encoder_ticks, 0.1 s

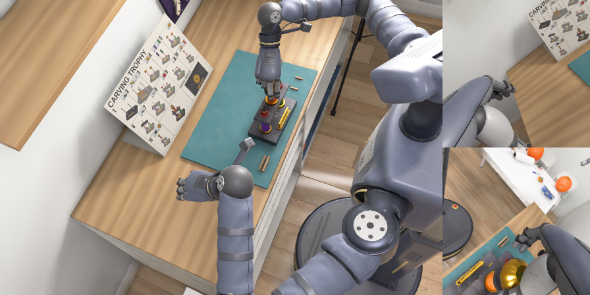R joints 63 54 -57 105 108 -86 -60, 442 -192 1046, 0 -2 -100, -30 95 -2, 66, tips 13 3 124, 24 84 126, 6 84 125, -10 40 66, -21 39 60. L joints 80 66 -57 133 70 -94 62, 450 240 1162, 0 0 -100, -100 -1 0, 96, tips 15 12 123, 21 -106 124, 4 -106 125, -13 -107 122, -28 -104 102. Torso joints 762. Base. Camera 152 502 2114, 30 -36 -88, -90 -41 -13
2759,2660,1400,3242,3282,1065,1371,66,13,3,124,24,84,126,6,84,125,-10,40,66,-21,39,60,2957,2793,1400,3561,2839,977,2749,96,15,12,123,21,-106,124,4,-106,125,-13,-107,122,-28,-104,102,762,0,0,2048

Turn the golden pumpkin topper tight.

2741,2699,1420,3239,3301,1051,1335,60,16,10,124,24,84,125,6,84,125,-10,40,66,-21,39,60,2956,2792,1399,3559,2837,978,2748,96,15,12,123,21,-106,124,4,-106,125,-13,-107,122,-28,-104,102,762,0,0,2048
